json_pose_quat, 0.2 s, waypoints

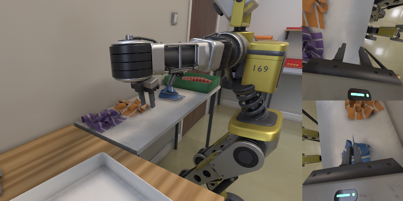R 435 -160 102, 1 67 -75, 100 -1 0, 8. L 303 230 123, 0 -24 -97, -100 1 0, 40. Base. Camera -150 805 413, 57 -74 -35, -79 -61 1
{"right": {"position": [0.435, -0.160, 0.102], "rotation": [0.251, -0.663, -0.658, -0.254], "gripper": 0.008}, "left": {"position": [0.303, 0.230, 0.123], "rotation": [0.086, 0.700, -0.704, 0.087], "gripper": 0.040}, "base": [0.000, 0.000, 0.000]}

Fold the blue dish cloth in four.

{"right": {"position": [0.436, -0.173, 0.085], "rotation": [0.280, -0.651, -0.646, -0.283], "gripper": 0.006}}
